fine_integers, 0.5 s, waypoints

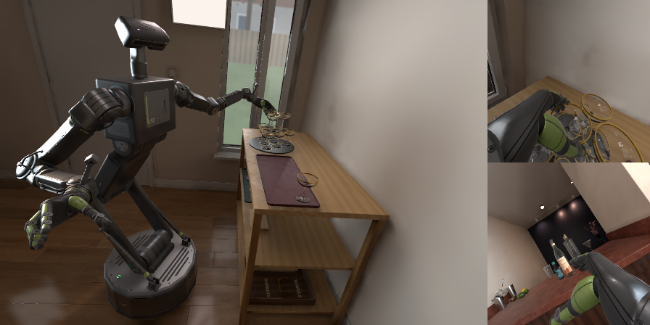R 314 -572 1032, 95 -30 -12, -23 -89 40, 96, tips 15 -12 123, 21 106 124, 4 106 125, -13 107 122, -28 104 102. L 452 770 1048, 70 -37 -62, -47 -89 0, 83, tips 16 1 125, 21 -100 126, 4 -93 126, -12 -93 122, -28 -104 103. Base. Camera 729 -840 1386, -24 88 -42, 95 30 9
31382,-57215,103182,20533,1115,17077,9600,1494,-1204,12306,2112,10565,12424,395,10633,12532,-1255,10669,12163,-2815,10436,10223,45163,77018,104830,25729,-6366,12557,8265,1629,137,12508,2140,-9972,12610,376,-9284,12556,-1205,-9342,12179,-2775,-10356,10265,0,0,0

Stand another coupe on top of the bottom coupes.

31344,-57279,103153,20543,1107,17077,9600,1492,-1200,12307,2112,10562,12425,393,10631,12533,-1256,10666,12164,-2815,10434,10224,45163,77018,104430,25695,-6454,12502,9600,1557,1205,12293,2139,-10449,12469,373,-10729,12560,-1208,-10355,12184,-2774,-10366,10250,-29,77,1
